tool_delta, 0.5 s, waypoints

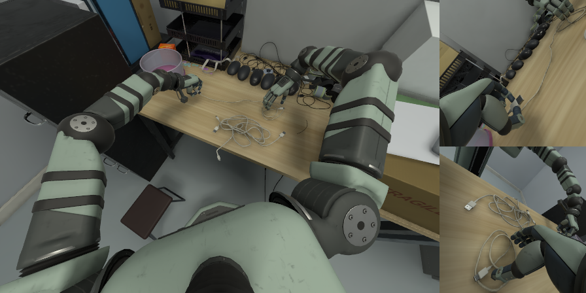R 250 494 482, 2 100 -9, -90 -2 -43, 67, tips 13 0 105, 18 79 106, 4 79 105, -10 79 102. L -102 478 545, 19 96 23, -61 29 -73, 5, tips 14 -26 90, 15 -50 92, 5 -38 53, -8 -37 47. Camera 1282, 0 88 47, 100 0 0

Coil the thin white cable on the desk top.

R501497505503500463499t500501500i500500500m500500500r500499500 L500500500500500500495t500493497i501507496m500500500r500500500
